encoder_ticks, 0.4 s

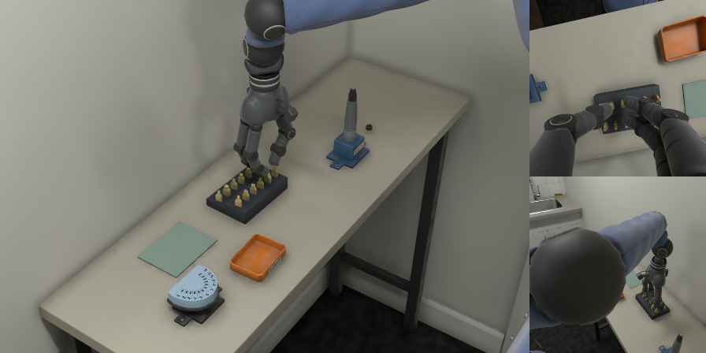R joints 119 22 -121 89 -72 29 66, 837 -115 99, -5 1 -100, 4 100 1, 16, tips 0 -20 177, 15 19 178, -15 18 178. Torso joints 571. Base. Camera -181 796 1126, 59 -52 -62, -67 -75 0
3398,2302,676,3061,1227,2381,2797,16,0,-20,177,15,19,178,-15,18,178,571,0,0,2048

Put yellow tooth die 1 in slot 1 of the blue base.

3385,2315,688,3053,1234,2374,3145,15,0,-20,177,15,18,178,-15,18,178,572,0,0,2048
